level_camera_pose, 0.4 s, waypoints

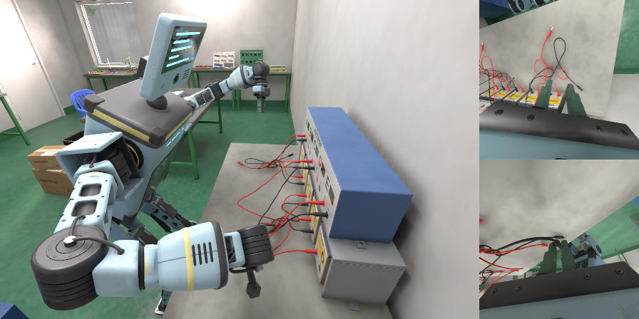R -55 547 394, -36 81 47, -79 0 -61, 11. L 107 375 1148, 0 94 -34, 50 30 82, 28. Base. Camera 1444, -1 51 86, 100 3 0
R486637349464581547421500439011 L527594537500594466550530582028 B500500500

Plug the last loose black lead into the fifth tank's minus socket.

R493636349496577563400500493000
